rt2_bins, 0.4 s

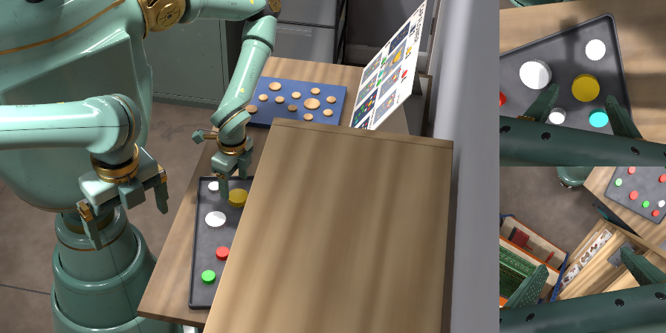R 482 -93 478, 0 0 -100, 0 100 0, 110. L 179 313 64, 0 -1 -100, -35 94 -1, 71. Base. Camera 1225 -389 1348, -58 42 -70, 61 79 -3

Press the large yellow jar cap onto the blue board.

0 128 128 128 128 128 128 0 131 134 107 128 128 128 90 128 128 128
